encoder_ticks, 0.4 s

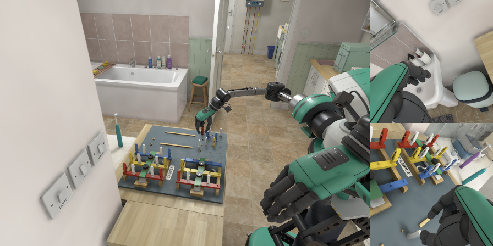R joints 56 84 -45 106 82 -57 9, 516 -388 147, 2 0 -100, 98 22 2, 11, tips 15 28 124, 15 66 126, 6 44 73, -10 41 65, -21 39 60. L joints 118 58 -55 85 -100 111 -157, 472 346 483, 0 0 -100, -100 0 0, 96, tips 15 12 123, 21 -106 124, 4 -106 125, -13 -107 122, -28 -104 102. Torso joints 251. Base. Camera 707 603 831, -8 -84 -53, -100 9 1
2683,3005,1537,3251,2979,1396,2149,11,15,28,124,15,66,126,6,44,73,-10,41,65,-21,39,60,3396,2708,1424,3020,908,3312,264,96,15,12,123,21,-106,124,4,-106,125,-13,-107,122,-28,-104,102,251,0,0,2048

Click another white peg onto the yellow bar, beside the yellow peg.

2617,3120,1491,3308,2894,1485,2364,12,15,29,124,15,65,126,6,44,74,-10,40,65,-21,39,59,3396,2707,1424,3020,906,3312,264,96,15,12,123,21,-106,124,4,-106,125,-13,-107,122,-28,-104,102,250,0,0,2048
